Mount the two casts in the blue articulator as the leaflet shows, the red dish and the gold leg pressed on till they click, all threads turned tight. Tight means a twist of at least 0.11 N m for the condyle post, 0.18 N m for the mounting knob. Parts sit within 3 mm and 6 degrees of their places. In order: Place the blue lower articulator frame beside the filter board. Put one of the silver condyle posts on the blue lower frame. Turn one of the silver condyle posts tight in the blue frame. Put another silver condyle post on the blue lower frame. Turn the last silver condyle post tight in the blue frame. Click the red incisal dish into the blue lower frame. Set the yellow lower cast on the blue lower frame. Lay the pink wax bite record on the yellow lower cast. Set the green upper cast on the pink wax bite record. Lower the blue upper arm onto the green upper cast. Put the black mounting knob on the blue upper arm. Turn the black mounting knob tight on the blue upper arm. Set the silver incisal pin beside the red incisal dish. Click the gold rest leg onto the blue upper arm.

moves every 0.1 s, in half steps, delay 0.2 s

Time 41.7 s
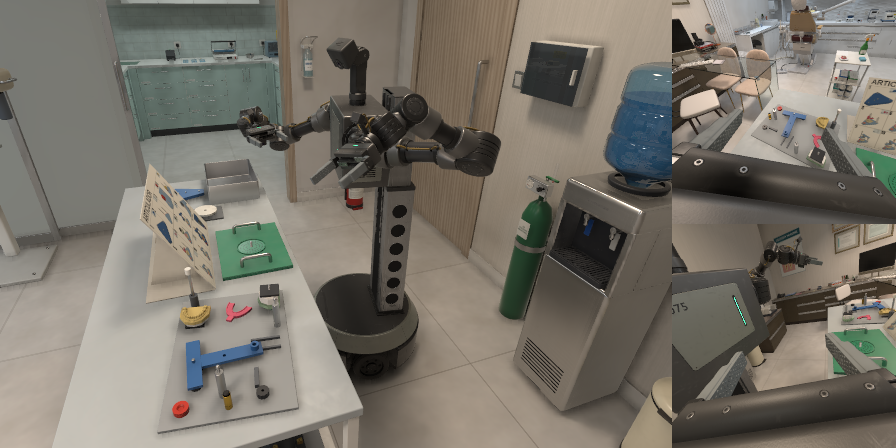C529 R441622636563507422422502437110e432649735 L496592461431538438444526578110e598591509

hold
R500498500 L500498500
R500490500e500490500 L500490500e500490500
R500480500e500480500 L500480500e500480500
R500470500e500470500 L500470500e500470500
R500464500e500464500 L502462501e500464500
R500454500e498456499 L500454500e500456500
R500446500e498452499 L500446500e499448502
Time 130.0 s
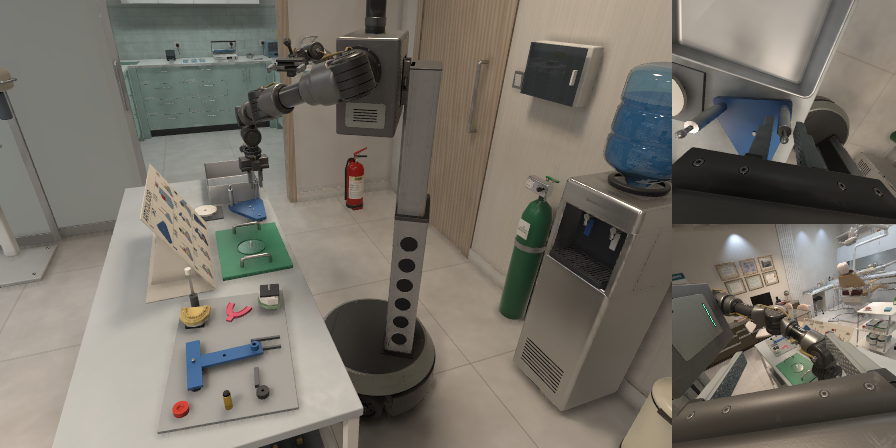C529 R450559662480508402402502520110e525579735 L420669629500600500591500541028e444574581

L500500500500390500500
L500500500500390500500
L502500500500390500500
L500498500500390500500
L500500500500390500500
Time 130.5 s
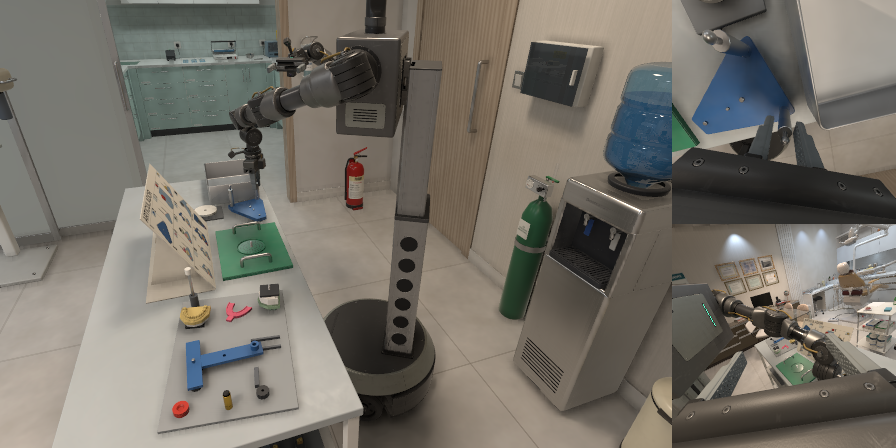C529 R450559662480508402402502520110e525579735 L420669629500600500508500600028e445577580

L500500498500388500500
L500500498500390500500
L500500498500390500500
L500500500500390500500
L500500500500390500500
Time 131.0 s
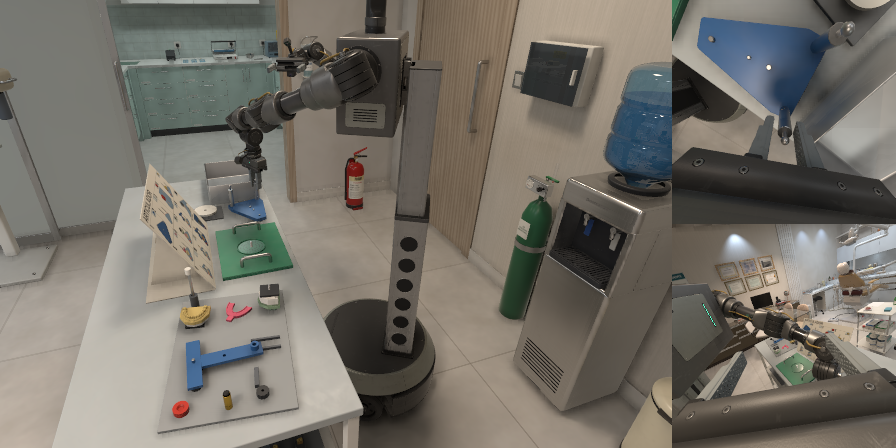C529 R450559662480508402402502520110e525579735 L420669630500600500421500562028e445580578

L500500500500390498500
L500500498500390498500
L500500498500414500500
L502500500500454500500
hold
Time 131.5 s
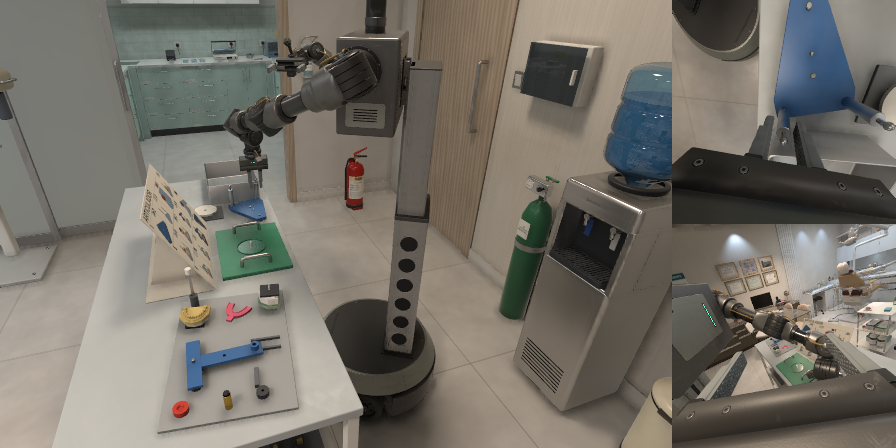C529 R450559662480508402402502520110e525579735 L419669629500600500405500470028e446583577

L500500500
hold
hold
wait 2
L498500498
hold
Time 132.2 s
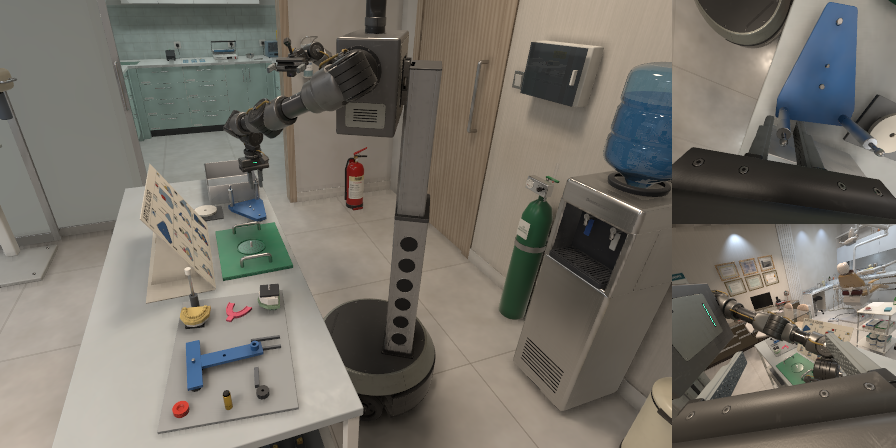C529 R450559662480508402402502520110e525579735 L420669629500600500413500451028e446584576

hold
hold
L500498500500500500472
hold
hold
hold
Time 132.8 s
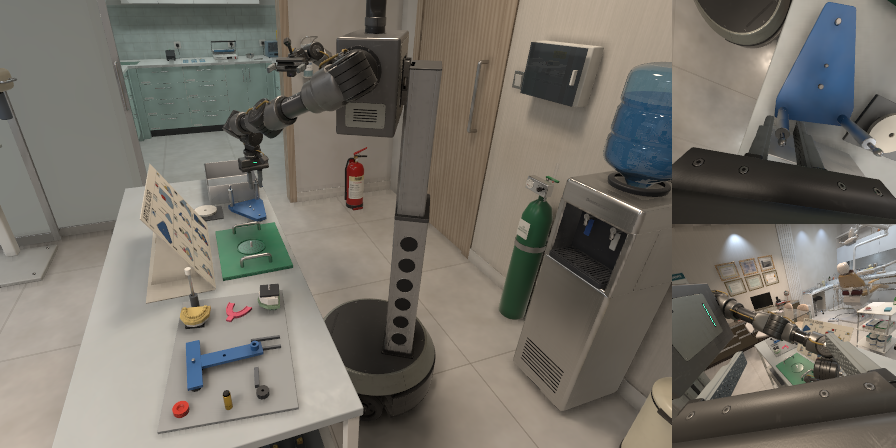C529 R450559662480508402402502520110e525579735 L419669629500600500413500451022e446584576

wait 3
L498504498
R498500498 L498504498500522500500
R498500498 L498504498500564500500
L498504498500598500500
L500504498500610500500
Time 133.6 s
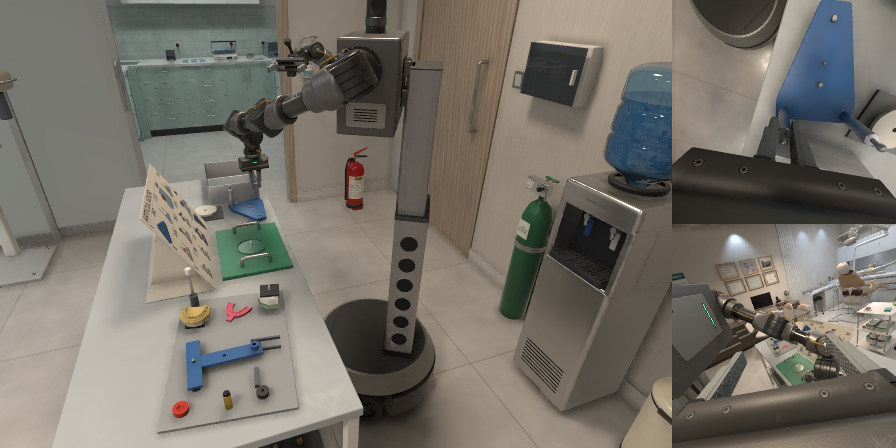C529 R451559662480508402402502520110e525579735 L419669629500600500408500461016e446583577

R500500500 L500504500500612502500
L500504500500610500500
L500504500500612500500
L502504498500612500500
L502504498500612500500
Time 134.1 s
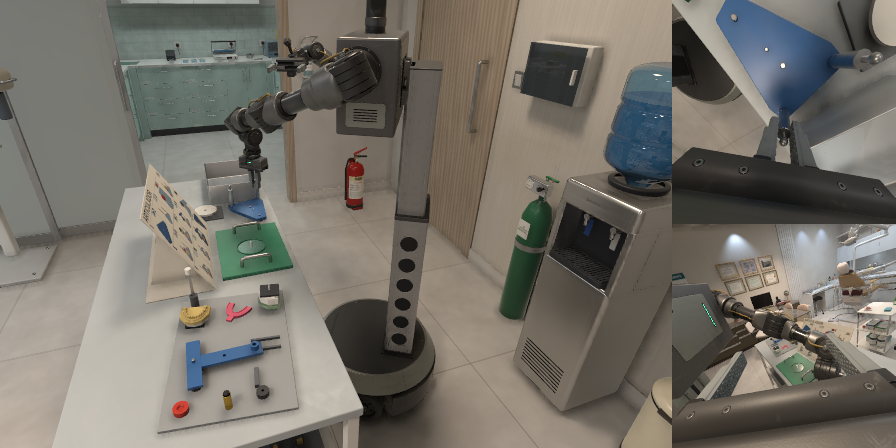C529 R450559662480508402402502520110e525579735 L419669629500600500410500544016e446580579

L502504498500612500500
L502504498500610500500
L502504498500610500500
L502504498500612500500
L502504496500614500500
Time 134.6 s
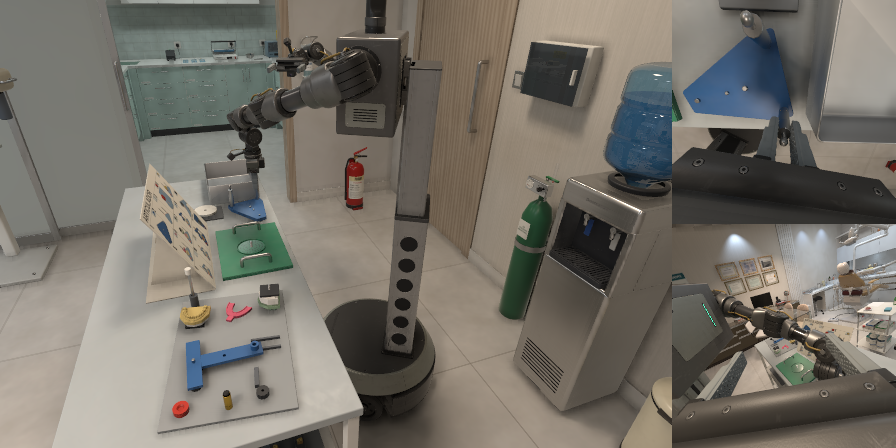C529 R450559662480508402402502520110e525579735 L419669630500600500497500600016e446578580

L503504494500610500500
L503504494500610500500
L503504494500610500500
L503504494500612500500
L501504494500610500500
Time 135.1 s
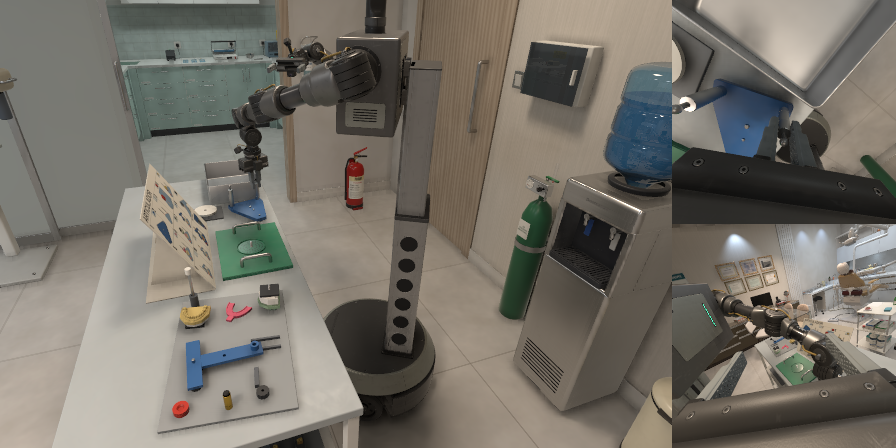C529 R450559662480507402402502520110e526579735 L419669630500600500582500558016e445576581

L501504494500610500500
L501504494500612500500
L499504494500612500500
L499504494500612502500
L499504494500612502500
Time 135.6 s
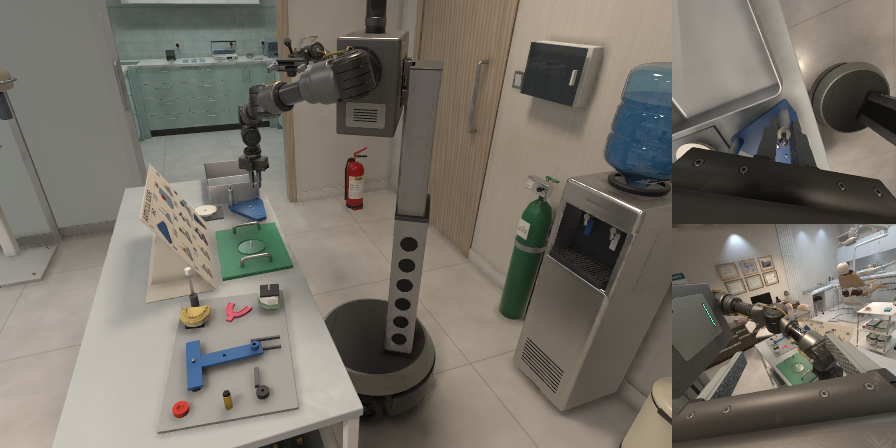C529 R451559662480507402402502520110e526579735 L419669630500600500596500474016e444572581

L499504494500586500500
L498504496498546500500
hold
hold
L498504496500500502500
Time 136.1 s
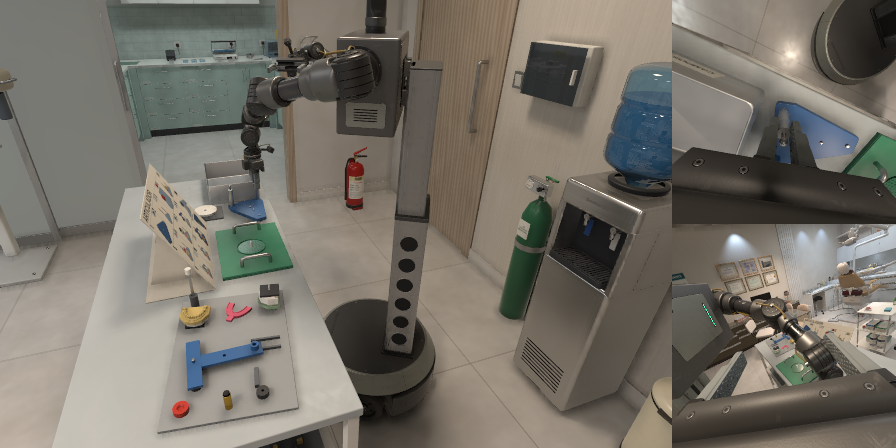C529 R451559662480507402402502520110e525579735 L420669630501600500550500413016e443568582

R498500500
hold
L498504496498500500512
hold
L498504496
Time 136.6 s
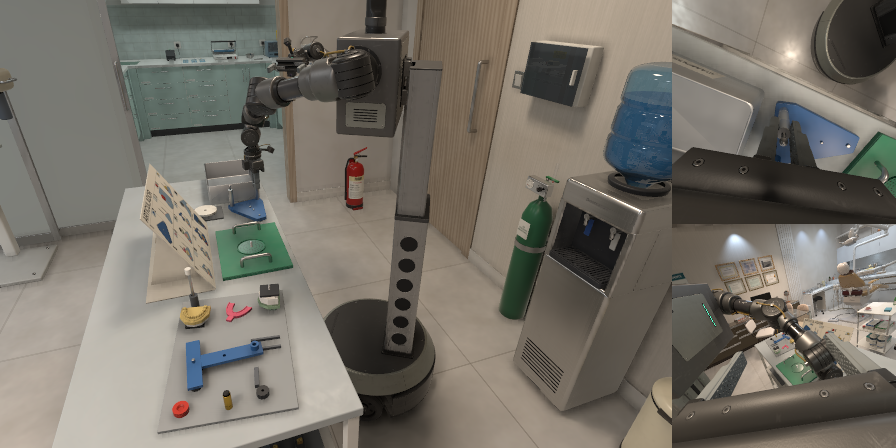C529 R451559662480507402402502520110e525579735 L420669630500600500549500413016e442567581

hold
hold
L502498500
L500496500500492500500
L500496500502456500500
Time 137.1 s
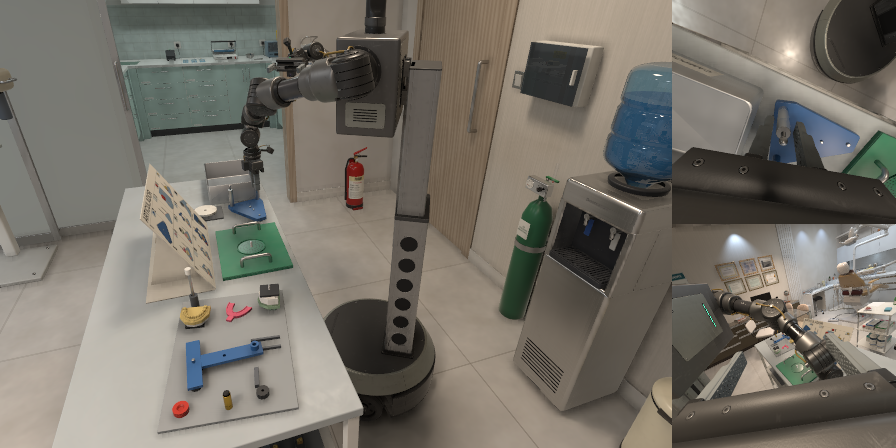C529 R450559662480508402402502520110e525579735 L419669629500600500549499413028e443568582

L500498500500416500500
L500500500500396500500
L500500500500390500500
L500500498500390500500
L500500498500388500500
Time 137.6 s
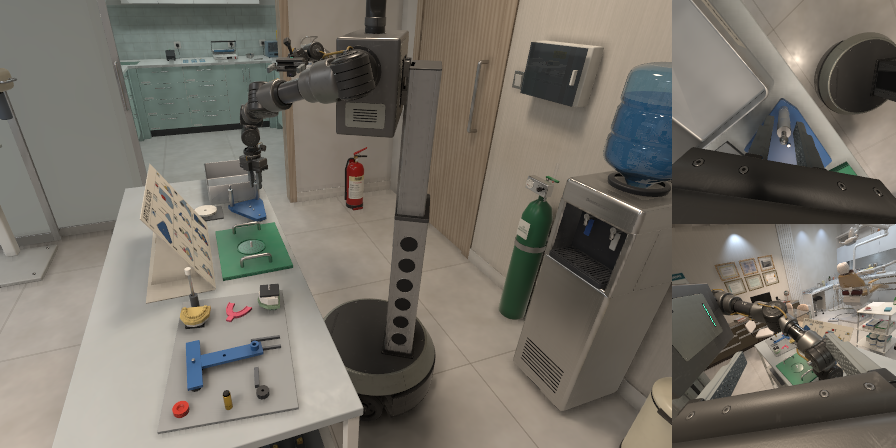C529 R450559662480508402402502520110e525579735 L419669630500600500584500446028e443570581

L500500498500388500500
L500500500500390500500
L500500500500392500500
L500500500500392500500
L500500498498388500500
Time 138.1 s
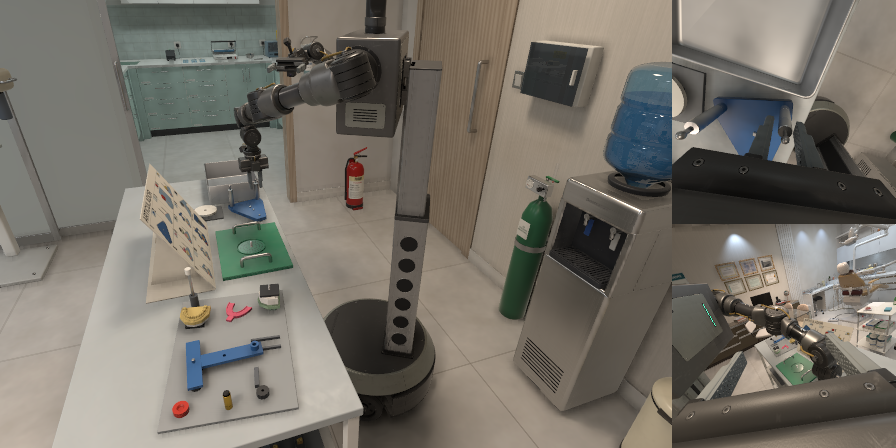C529 R450559662480508402402502520110e525579735 L419669629500600500587500548028e444574580

L500500500500388500500
L502500500500390500500
L500500498500392500500
L500500500500390500500
L500500500500390500500
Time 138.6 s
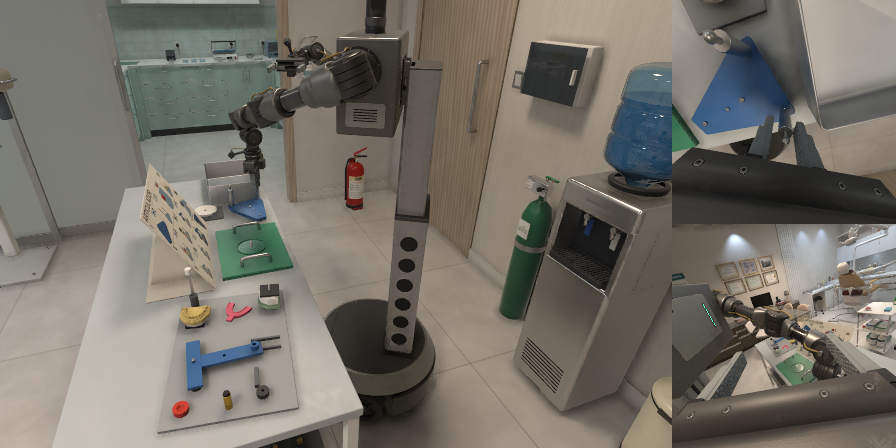C529 R450559662480508402402502520110e525579735 L419669629500600500508500600028e445578579

L500500500500388500500
L500500498500388500500
L500502498500390500500
L500500500500390500500
L500500500500390500500
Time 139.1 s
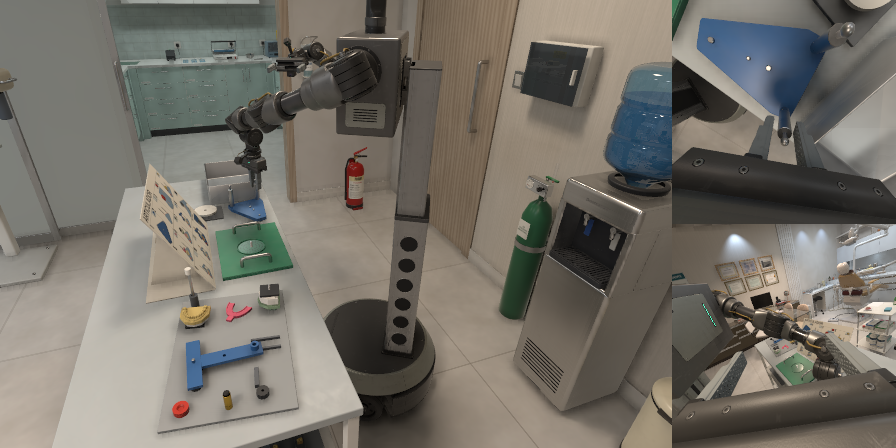C529 R450559662480508402402502520110e525579735 L419669629500600500422500562028e446580578

L502500500500392498500
L500500498500390498500
L498500498500398500500
L500500498500432500500
hold
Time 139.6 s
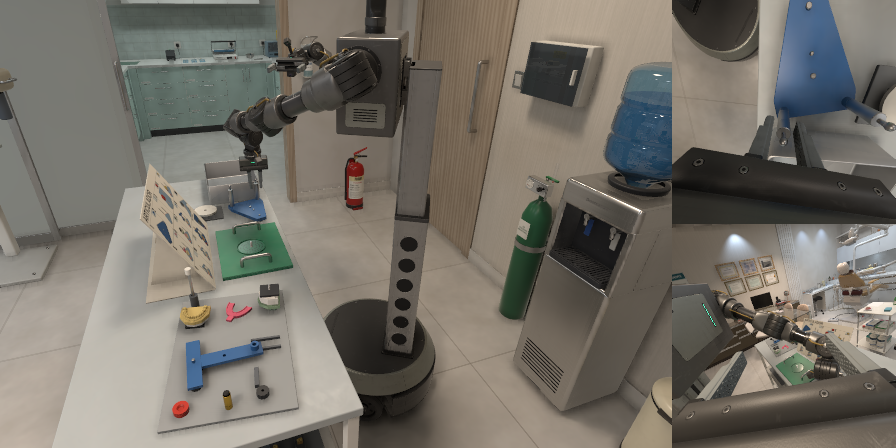C529 R450559662480508402402502520110e525579735 L419669629500600500405500470028e446583577

L500498502500496500500
hold
hold
hold
L500500498500500500472
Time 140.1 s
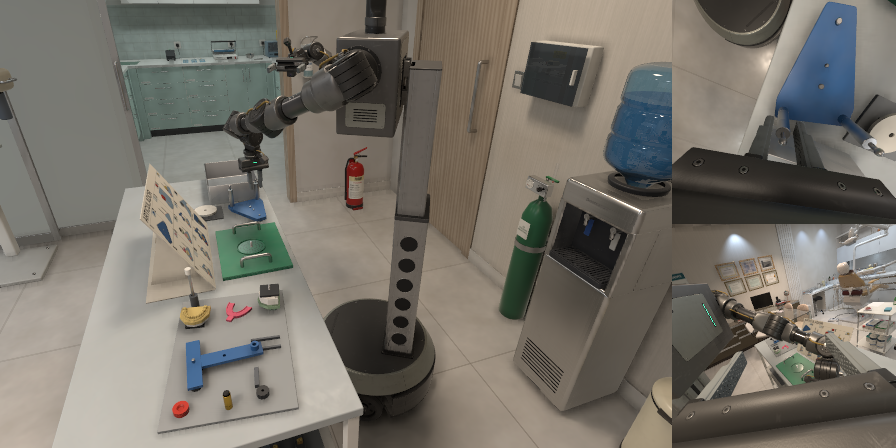C529 R450559662480508402402502520110e525579735 L419669629500600500413500451028e446584576

hold
hold
hold
hold
hold
hold
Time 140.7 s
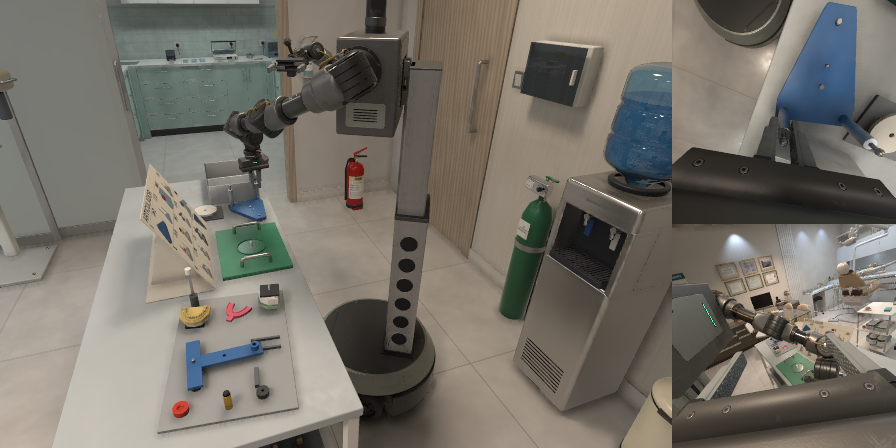C529 R450559662480508402402502520110e526579735 L419669629500600500413500451016e446584576

L498502498
L498504498500524500500
R498500498 L498504498500564500500
L500504498500596500500
L500504498500610500500
R500500500 L500504500500612500500
L500504500500612500500
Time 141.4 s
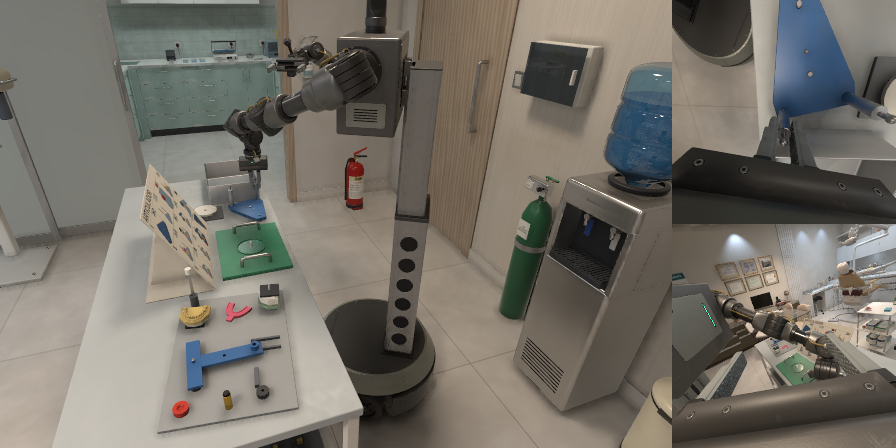C529 R450559662480508402402502520110e525579735 L419669629500600500400500497016e446583577

L502504500500612500500
L502504500500610500500
L502504498500610500500
L502504498500612500500
L504504498500612500500
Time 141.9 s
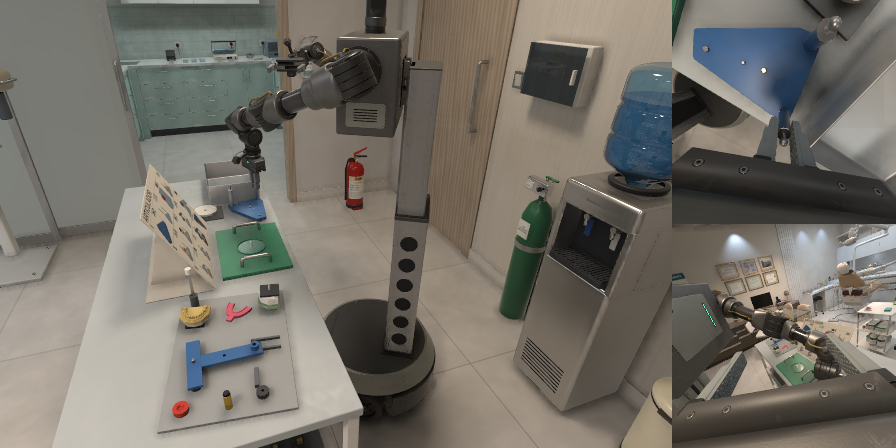C529 R450559662480508402402502520110e525579735 L419669629500600500434500575016e446580579

L504504498500612500500
L504504498500610500500
L504504496500612500500
L502504496500612500500
L503504494500610500500
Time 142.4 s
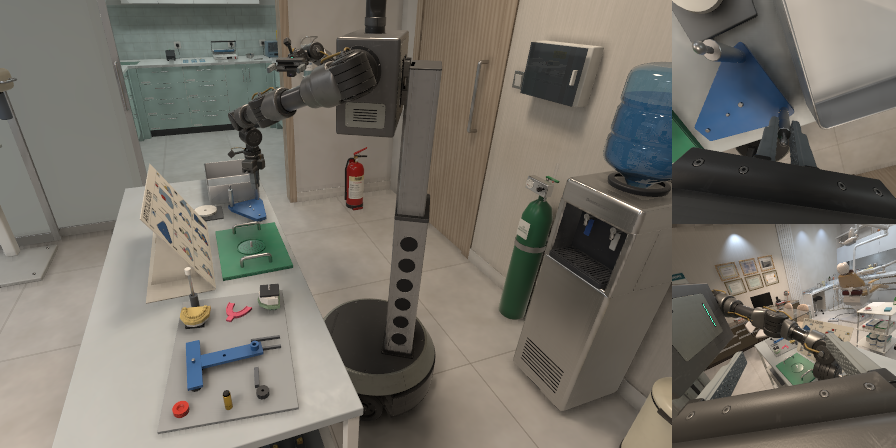C529 R450559662480507402402502520110e526579735 L419669630500600500536500593016e446577581

L503504494500610500500e488486499
L501504494500612500500
R498498498 L501504494498610500500
L501504494498612500500
R498500498 L499504494500612502500
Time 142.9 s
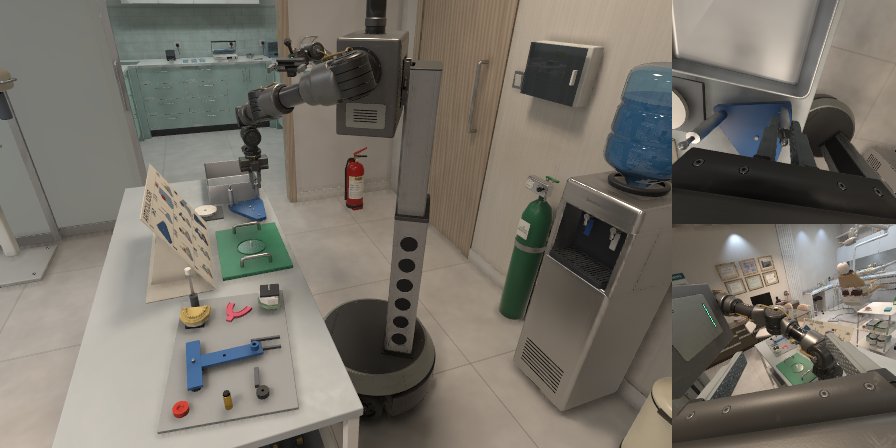C529 R451559662480507402402502520110e525579735 L419669630500600501597500522016e444574580

L499504494500612502500
L499504494498610500500
L499504494498610502500
L497504494500588502500
L497504494498546500500
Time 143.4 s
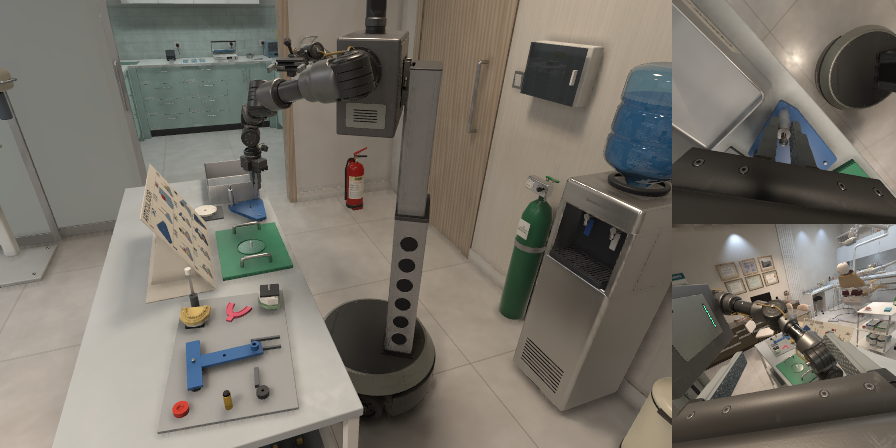C529 R450559662480507402402502520110e525579735 L420669630500600501579500439016e443569581

L496504496498514500500
hold
hold
R498500500 L496504496500498502512
hold
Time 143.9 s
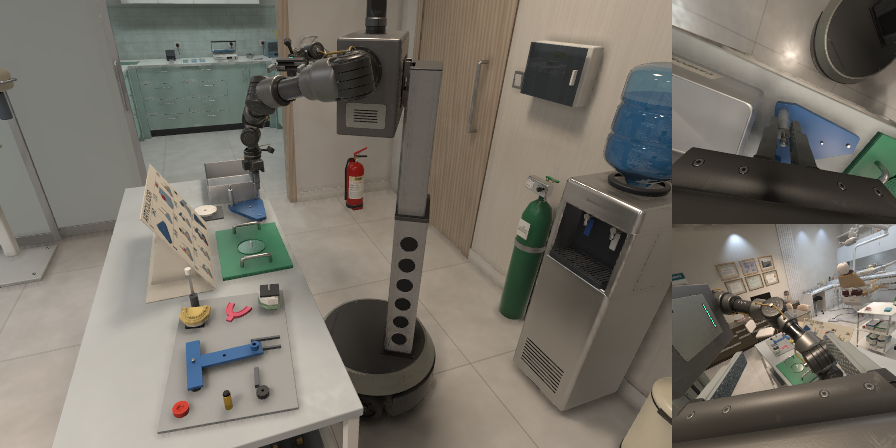C529 R451559662480507402402502520110e525579735 L420669630501600500548500413016e442567582

hold
hold
hold
L500500500500500500500
hold
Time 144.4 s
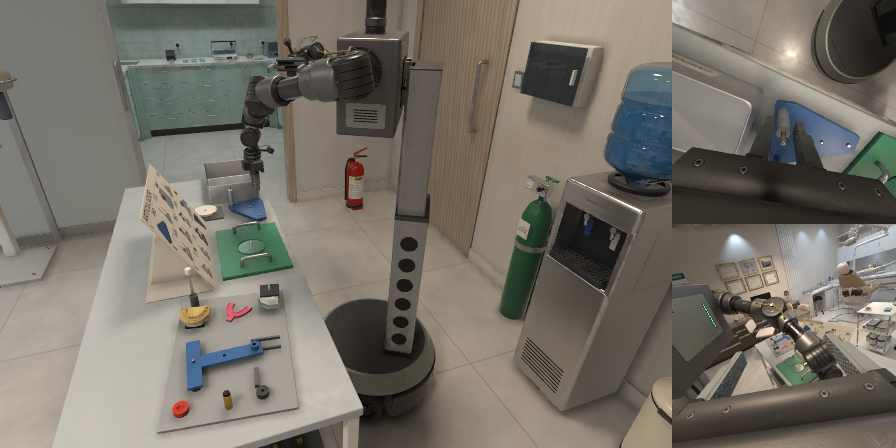C529 R450559662480507402402502520110e525579735 L419669629500600500549500413027e442567581

hold
L502496500500494500500
L500496500500456500500
L500498500500416500500
L500502498500394500500
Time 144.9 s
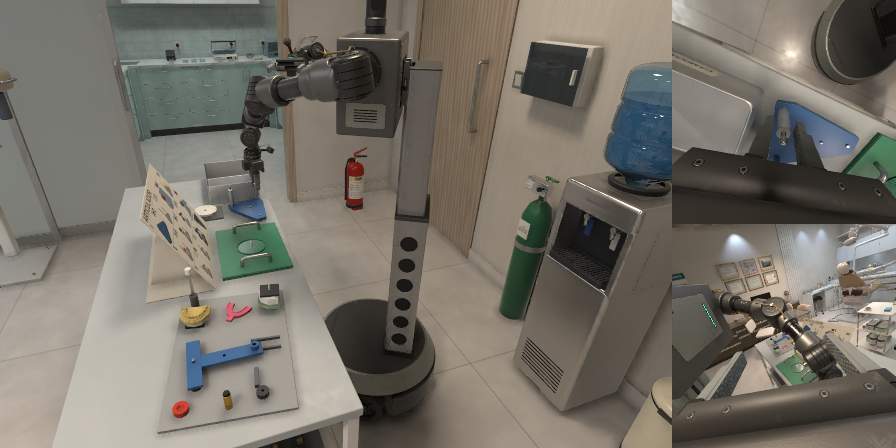C529 R450559662480508402402502520110e525579735 L419669629500600500553500415028e442567581

L500502498500390500500
L500500498500388500500
L500500500500390500500
L500500500500392500500
L502500500500392500500
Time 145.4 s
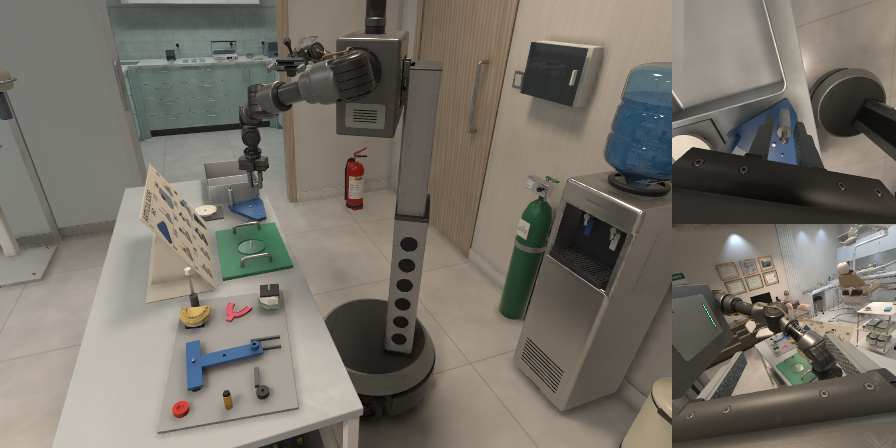C529 R450559662480508402402502520110e525579735 L419669629500600500600500492028e443571580

L500500500500390500500
L500500498500388500500
L500500500500390500500
L500500498500392500500
L500500500500390500500
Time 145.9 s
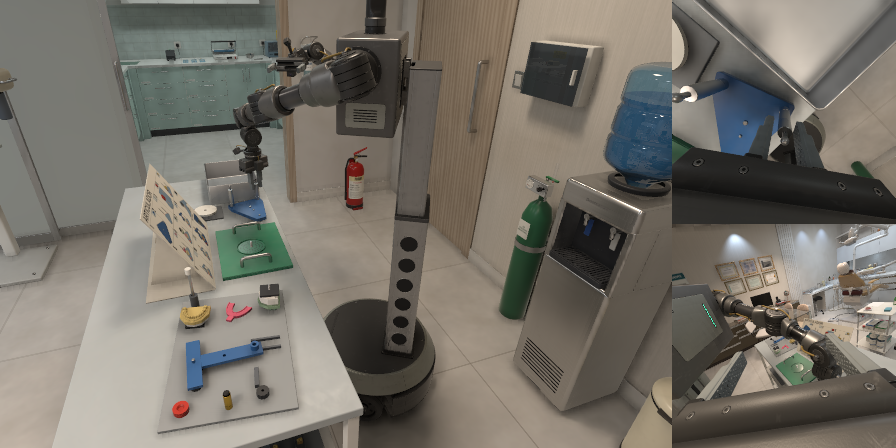C529 R450559662480508402402502520110e525579735 L419669629500600500562500578028e444575580

L500500500500390500500
L502500500500390500500
L500500500500390500500
L500500498500390500500
L500500498500390500500
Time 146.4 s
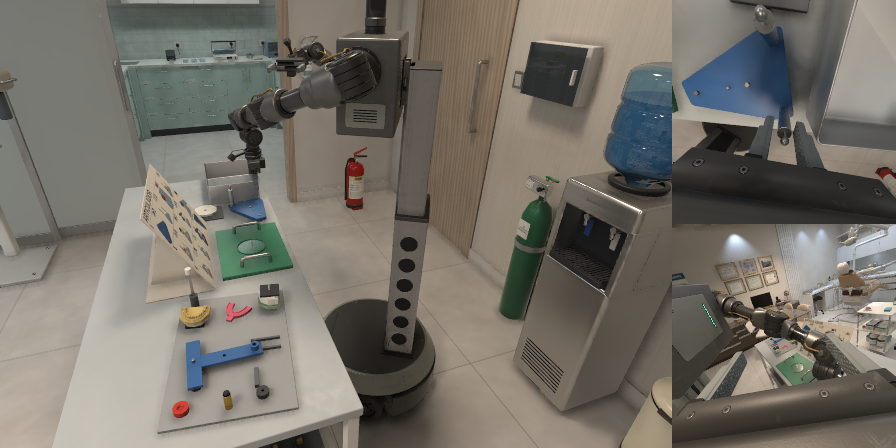C529 R450559662480508402402502520110e525579735 L419669629500600500469500595028e445578579

L500500500500390500500
L500500500500390500500
L500500500500390500500
L500500498500390500500
L500500498500390500500
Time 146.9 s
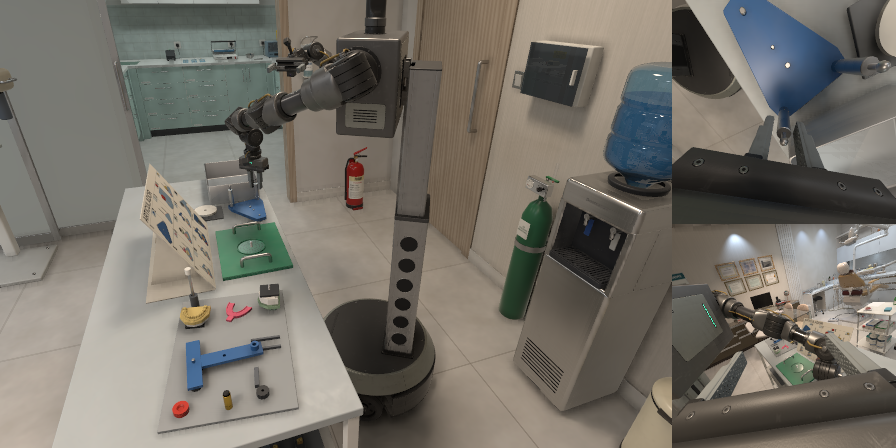C529 R450559662480508402402502520110e525579735 L419669629500600500404500527028e446581578

L500500498500396500500
L500500500500434500500
hold
hold
hold
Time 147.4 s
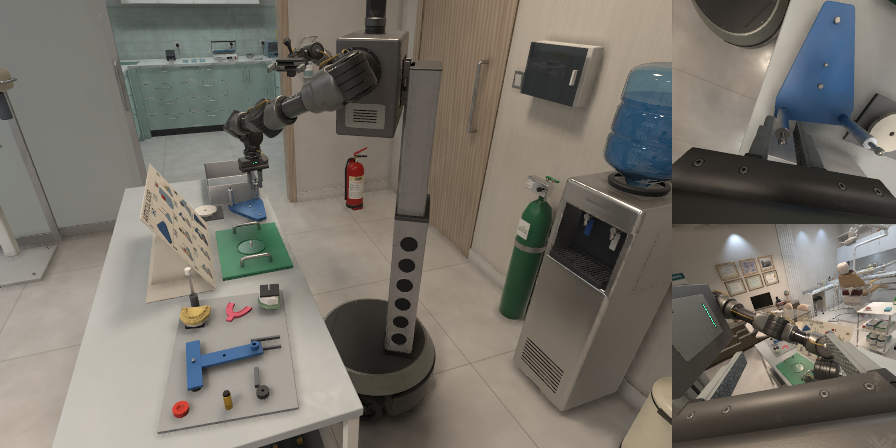C529 R450559662480508402402502520110e525579735 L419669629500600500413500451028e446584577

L500500500500500500472
hold
hold
hold
hold
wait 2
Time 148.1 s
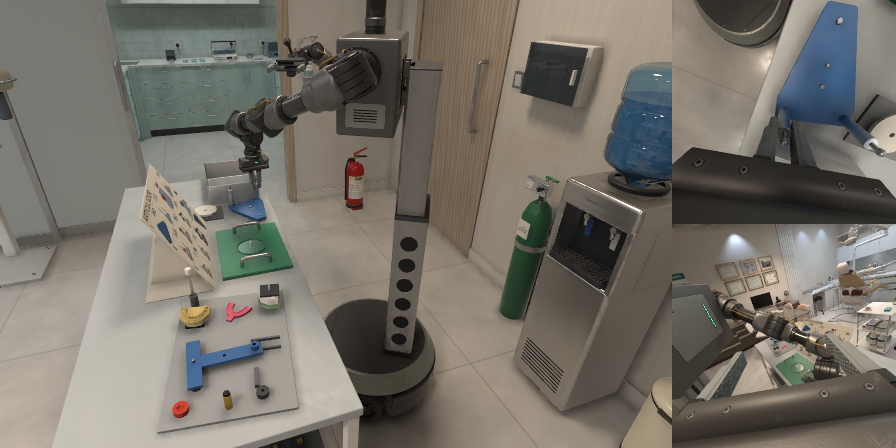C529 R450559662480508402402502520110e525579735 L419669629500600500413500451017e446584577

hold
L500502498500508500500
L500502498500544500500
L500502498500586500500
L500502498500608500500
L500502498500610500500
L500502498500612500500
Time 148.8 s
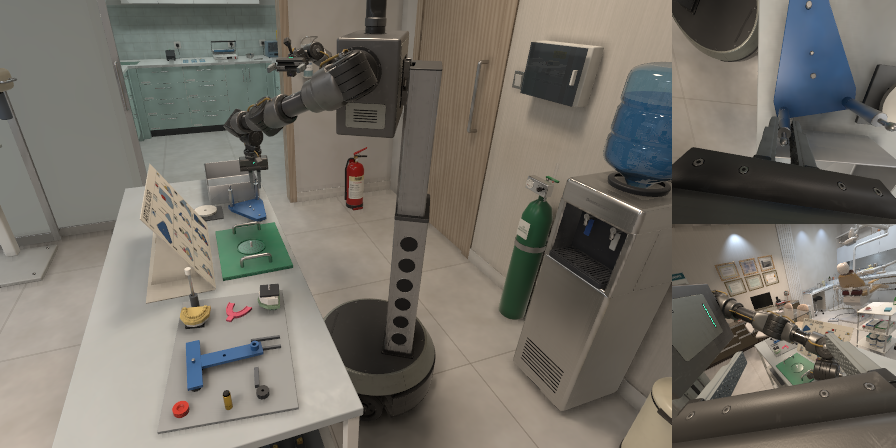C529 R450559662480508402402502520110e525579735 L419669629500600500401500489016e446583578

L500502498500612500500
L500502498500614500500
L500502498500612500500
L500502498500614500500
L500502498500614500500
